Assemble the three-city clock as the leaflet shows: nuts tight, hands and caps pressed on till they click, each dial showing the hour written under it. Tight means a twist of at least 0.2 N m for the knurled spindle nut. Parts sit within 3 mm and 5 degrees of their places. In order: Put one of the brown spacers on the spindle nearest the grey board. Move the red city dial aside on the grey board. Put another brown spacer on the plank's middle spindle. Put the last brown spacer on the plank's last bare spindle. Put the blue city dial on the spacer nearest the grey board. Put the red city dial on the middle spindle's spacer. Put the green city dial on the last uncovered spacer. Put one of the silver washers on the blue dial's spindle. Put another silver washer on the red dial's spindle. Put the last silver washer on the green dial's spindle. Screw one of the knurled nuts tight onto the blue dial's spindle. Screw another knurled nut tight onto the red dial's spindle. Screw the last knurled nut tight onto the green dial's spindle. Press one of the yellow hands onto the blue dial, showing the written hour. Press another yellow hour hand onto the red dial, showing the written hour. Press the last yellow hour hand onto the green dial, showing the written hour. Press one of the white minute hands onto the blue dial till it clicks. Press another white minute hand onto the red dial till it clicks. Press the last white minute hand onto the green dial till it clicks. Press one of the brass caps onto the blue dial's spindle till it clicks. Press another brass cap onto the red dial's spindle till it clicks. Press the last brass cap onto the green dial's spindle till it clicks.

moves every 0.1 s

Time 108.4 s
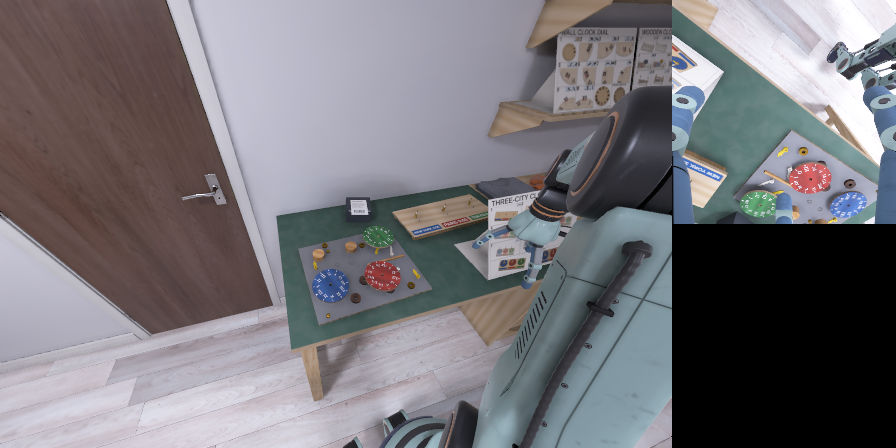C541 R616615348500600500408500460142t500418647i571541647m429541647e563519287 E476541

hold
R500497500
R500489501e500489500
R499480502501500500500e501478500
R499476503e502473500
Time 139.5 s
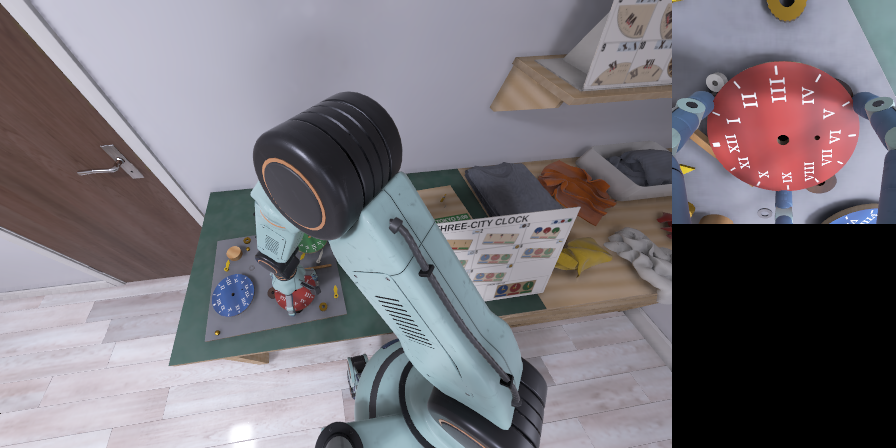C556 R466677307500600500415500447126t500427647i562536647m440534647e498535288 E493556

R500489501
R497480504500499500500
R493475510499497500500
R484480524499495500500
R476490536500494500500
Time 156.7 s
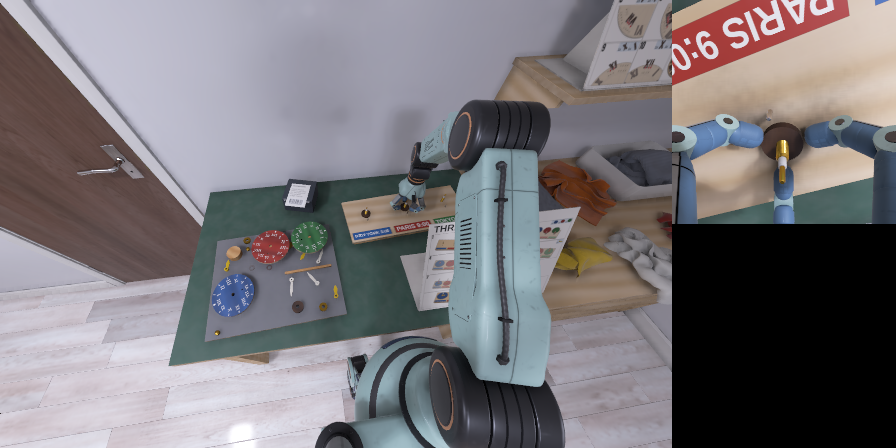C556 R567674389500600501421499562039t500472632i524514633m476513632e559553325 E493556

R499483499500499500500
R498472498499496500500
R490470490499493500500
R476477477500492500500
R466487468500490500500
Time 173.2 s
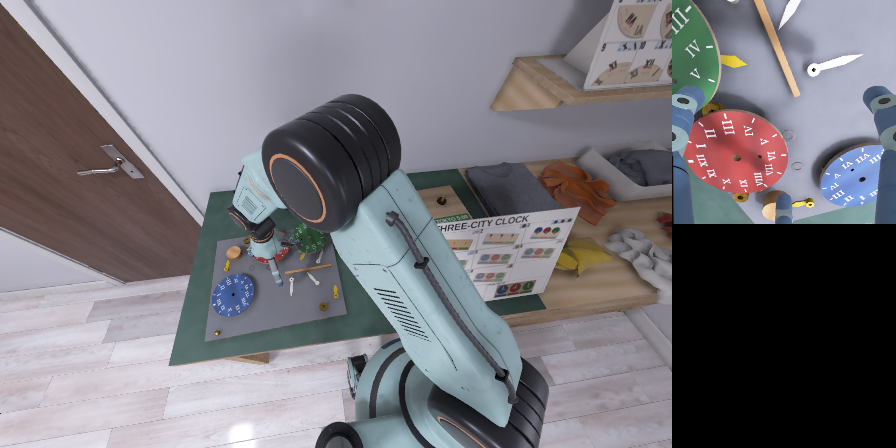C556 R449664325500600500434500425142t500418647i571541647m429541647e499537291 E493556

R456501470500488501500
R456501469500489500500
R455501470500490500500
R457502471499490501500
R461503473499490501500
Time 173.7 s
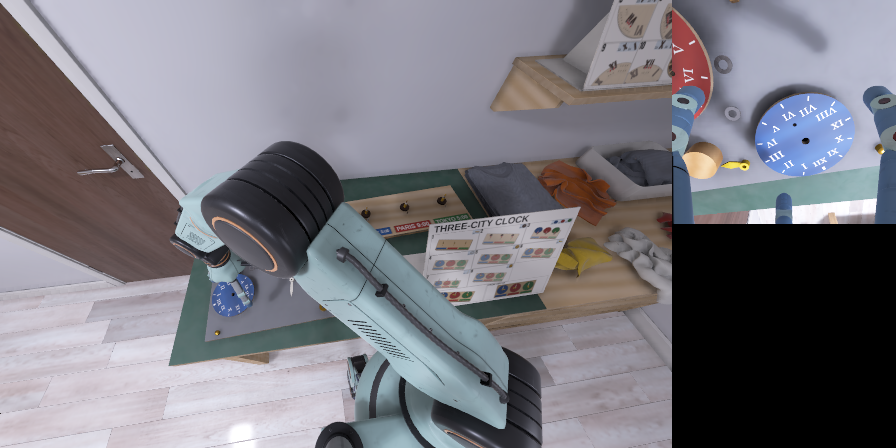C556 R425665309500600500451500413142t500418647i571541647m429541647e486543283 E493556

R468505478500491501500
R481509487500492501500
R493510495500494500500
R498507500500496500500
hold
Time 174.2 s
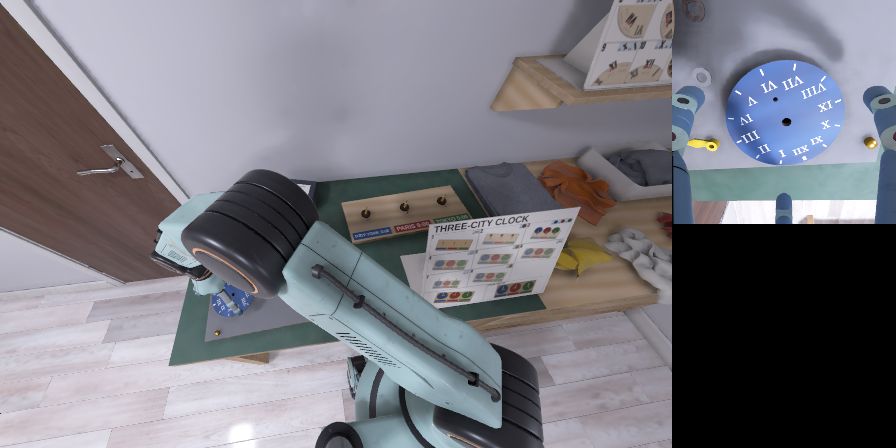C556 R417669304501600500461500408142t500418647i571541647m429541647e479549280 E493556

hold
hold
R501504499501500500500
R501509498502500500500
R501515498503501499500
R500519498503501499500
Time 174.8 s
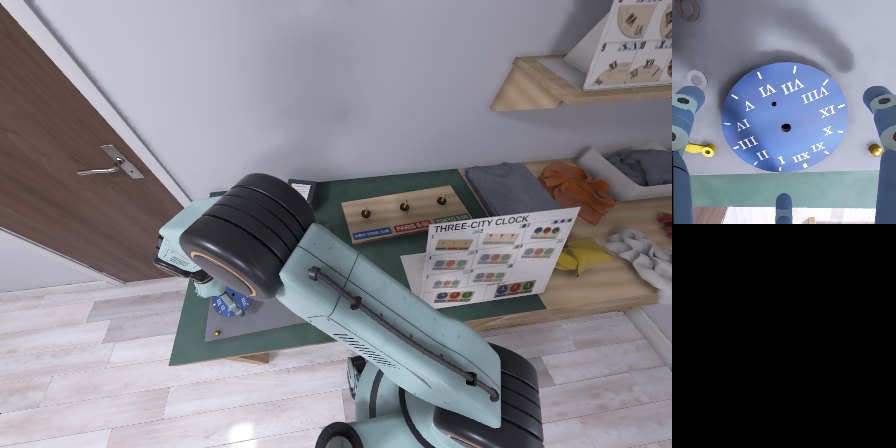C556 R418672303501600503460503408142t500418647i571541647m429541647e478551279 E493556

R500517499503500499500
R500511500502500499500
R500506499
R500502500501500500500
R500500500
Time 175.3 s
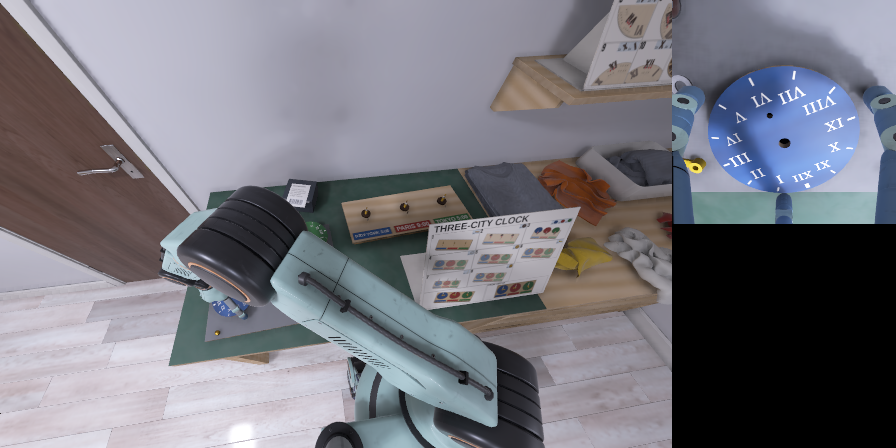C556 R418678303502600506460507408142t500418647i571541647m429541647e476554279 E493556

hold
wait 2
R500501500
R500502500
hold
R500502500
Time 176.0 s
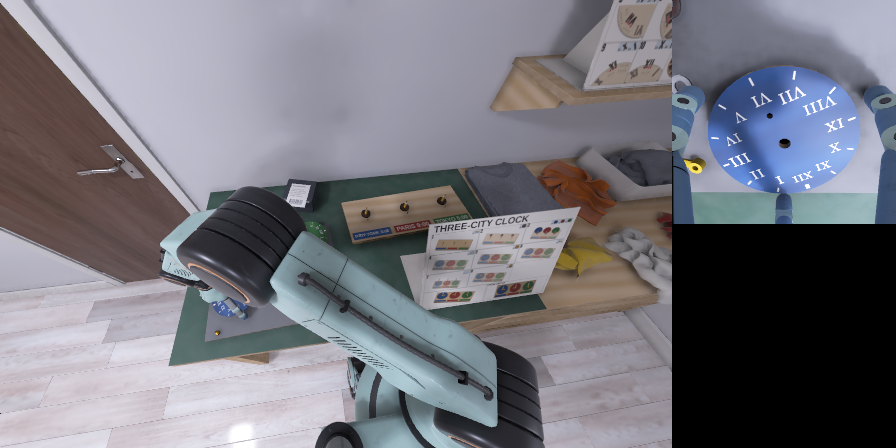C556 R418678303502600506460507408142t500418647i571541646m429541647e475555279 E493556

hold
hold
Rt500505500i495498500m505497500
hold
Rt500504500i494497501m499500500
Rt500503500i493497501m498501500
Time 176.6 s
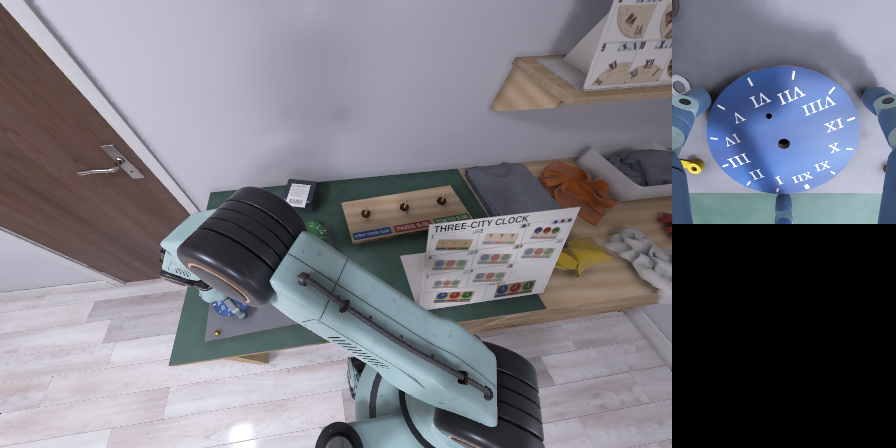C556 R418678303502600506460506408142t500424647i570540645m429540646e475555279 E493556

Ri493496501
R500501501t500502499i493496501
Rt500502499i493496501
Rt500502500i493496502
Rt500502500i493496501
Rt500497500i493496501
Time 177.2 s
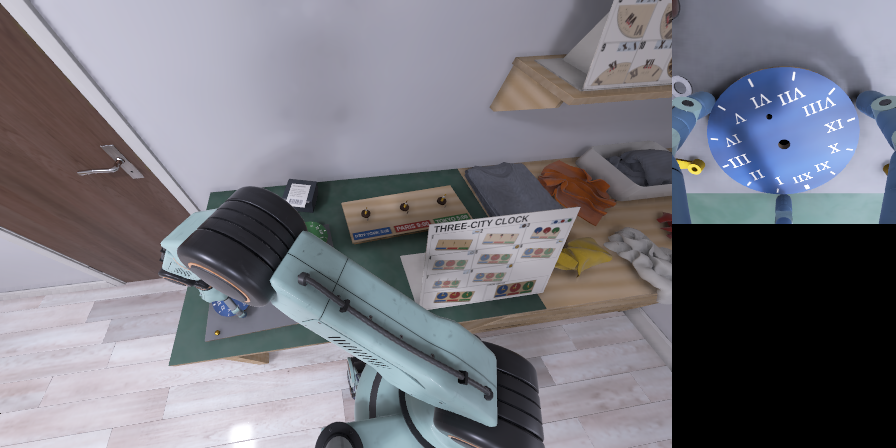C556 R418678303503600506460506408137t500428646i564537645m429541646e475555279 E493556

Ri493496501
Ri493496501
Ri492495501
hold
Ri492495501
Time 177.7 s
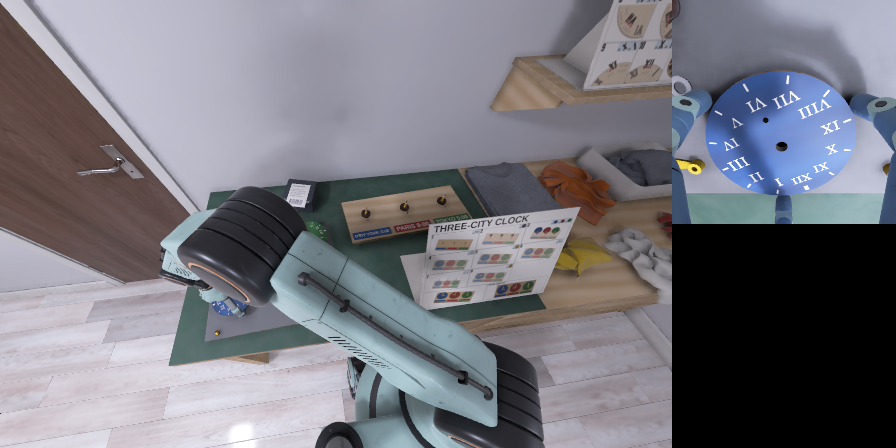C556 R418678303503600506460506408136t500424646i560535645m429541646e475555279 E493556

Ri492495501
hold
Ri492495501
Ri492495501
hold
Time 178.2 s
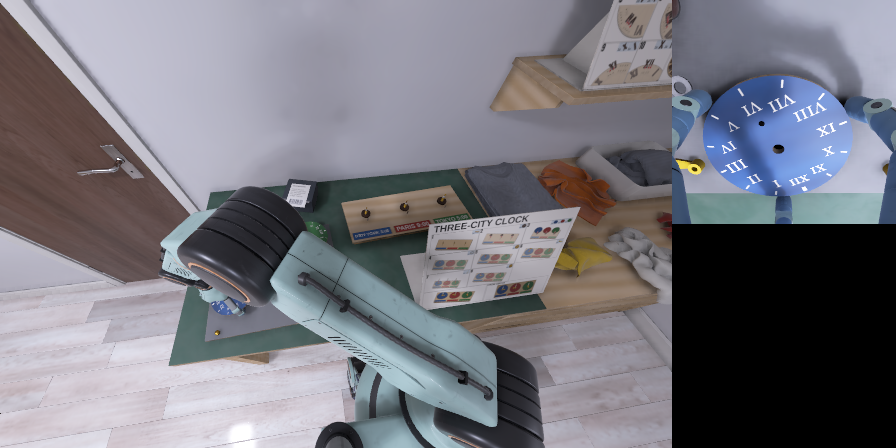C556 R418678303503600506460506408133t500424646i556532645m429541646e475555279 E493556

Ri492496501
Ri492496501
hold
Ri493496501
Ri493496501
hold
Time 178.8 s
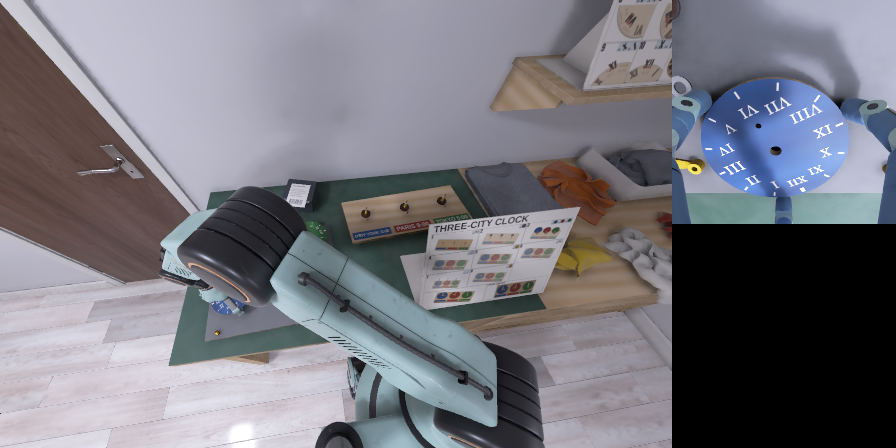C556 R418678303503600505460506408131t500424646i553531645m429541646e475555279 E493556

R499501501t500503501i495497502m503498502
Rt500508501i490494501m509495503
Rt500512502i485491501m514492505
Rt500513502i481489500m517491505
Rm516490505
Ri482490500
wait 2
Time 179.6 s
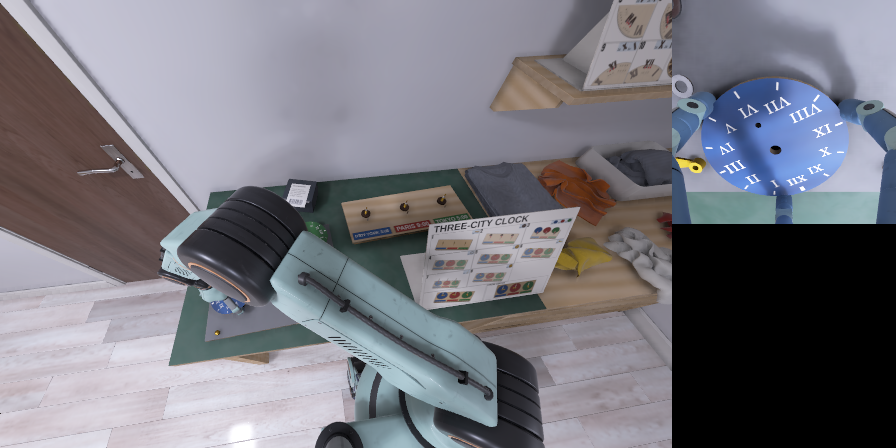C556 R418678303503600506460506408125t500428647i552530646m431540647e475555279 E493556

R500495500
R502489501
R510483507501504500500
R521480515500508500500
R532483523500512501500
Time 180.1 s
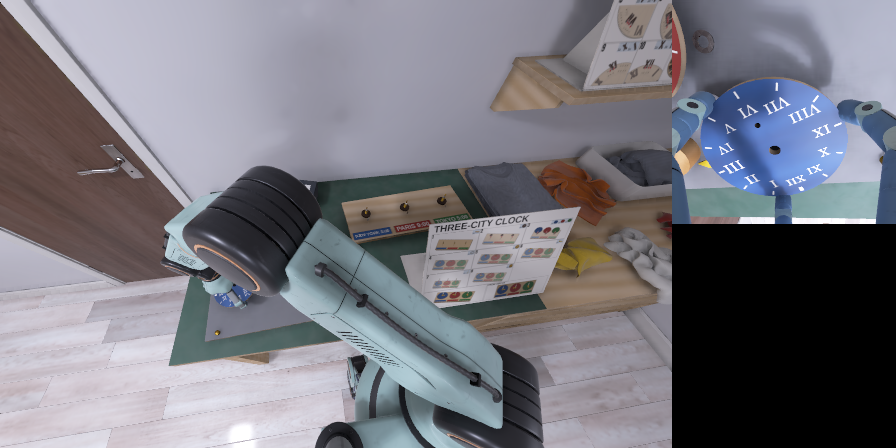C556 R424670308502600506453506412125t500428647i551529646m431539647e480548280 E493556

R541489529501515500500
R544492531501516500500
R544492532500518500500
R544493532500519500500
R544493532500520500500
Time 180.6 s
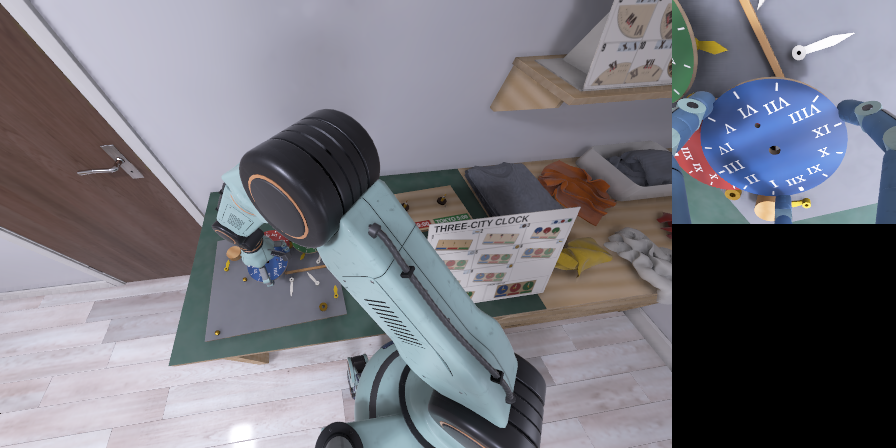C556 R448666325503600506426506432125t500428647i551529646m431539647e494539289 E493556

R544493531500522500500
R544493531500522500500
R545494532501523500500
R544494531501523500500
R544493531500524500500
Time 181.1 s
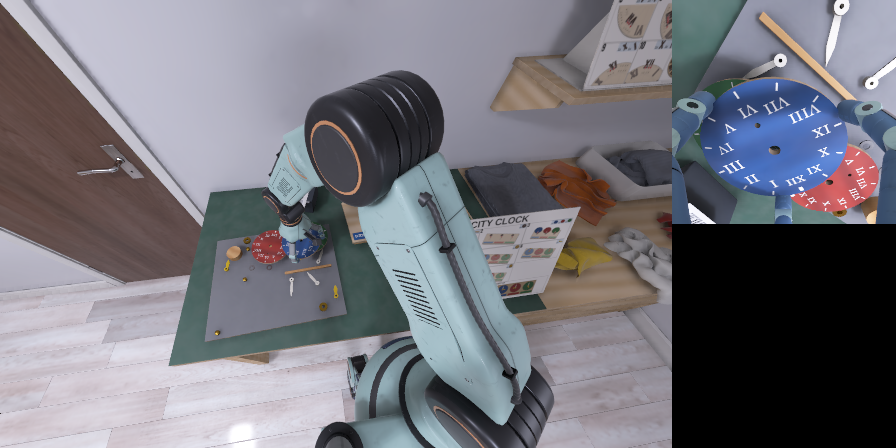C556 R473662342504600504405505470125t500428647i551529646m430539647e508534297 E493556

R543493531500524501500
R543493532500523501500
R544493532500524500500i483491500m517492505
R544493531500523500500
R544493531500522501500
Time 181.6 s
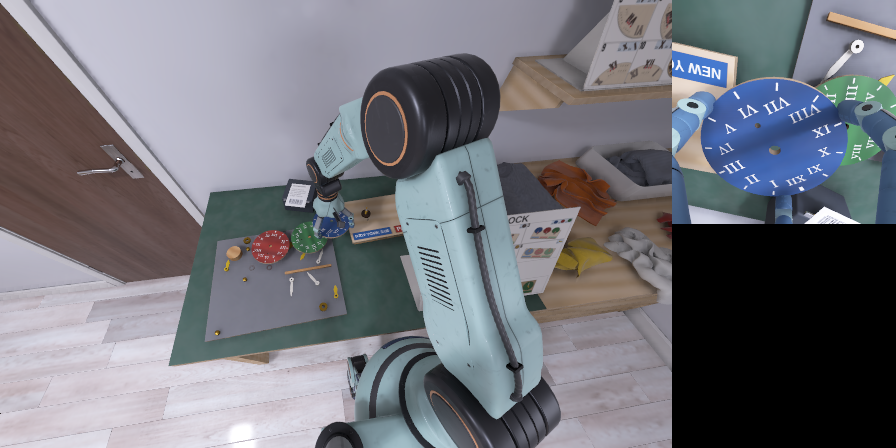C556 R497658360503600502401503515125t500428647i551529647m431540647e522533304 E493556

R544493531500522501500
R544494532500521500500
R544494532500520500500
R543494531500519501500
R539496528500517501500
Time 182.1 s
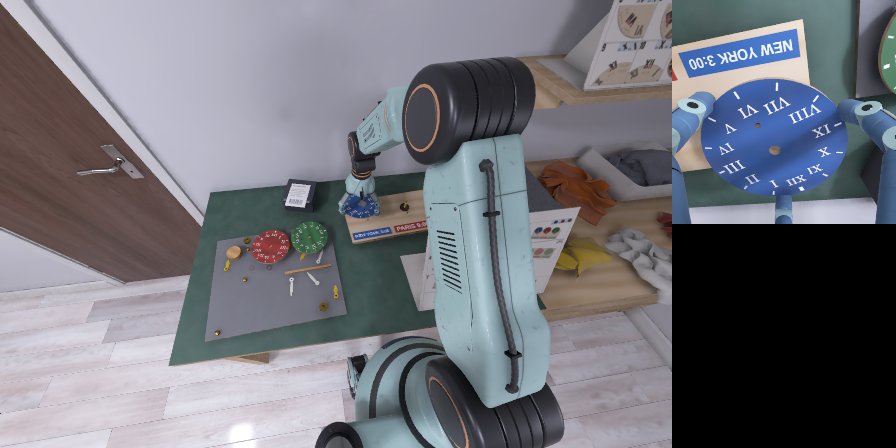C556 R521655377501600500414501551125t500428647i551529647m431540647e535535311 E493556

R533499523500516500500
R519504514501514500500
R507509506501511500500
R501507501500507500500
hold
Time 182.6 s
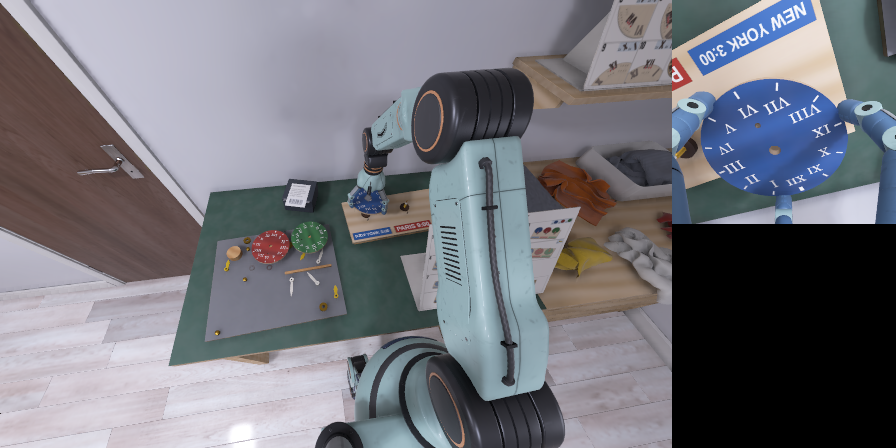C556 R528657382501600500426501568125t500428647i551529647m431540647e539539315 E493556

hold
hold
R498499497500501500500
R496498493500502500500
R495498492500503500500
